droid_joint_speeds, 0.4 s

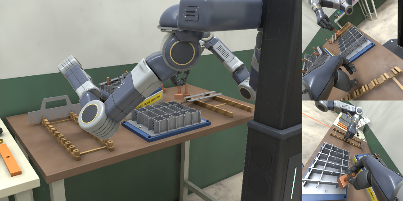R joints 32 45 -39 98 67 -100 -32, 463 -104 165, -3 8 -100, 35 93 7, 3, tips 15 37 124, 24 54 126, 5 57 126, -10 42 57, -21 39 56. L joints 58 51 -58 79 81 -101 -77, 459 269 77, 0 0 -100, 0 100 0, 19, tips 15 -30 124, 24 -64 125, 6 -64 125, -10 -41 66, -21 -39 59. Torso joints 610. Base. Camera -590 766 505, 79 -54 -30, -56 -83 0

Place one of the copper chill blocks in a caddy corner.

[0.04, 0.10, -0.18, -0.05, 0.44, -0.19, -0.35, 1.00, 0.000, 0.000, 0.000, 0.000, 0.000, 0.000, 0.000, 0.000, 0.000, 0.000, 0.000, 0.000, 0.000, 0.000, 0.000, 0.00, 0.00, 0.00, 0.00, 0.00, 0.00, 0.00, 0.80, 0.000, 0.000, 0.000, 0.000, 0.000, 0.000, 0.000, 0.000, 0.000, 0.000, 0.000, 0.000, 0.000, 0.000, 0.000, 0.001, 0.000, 0.000, 0.000]
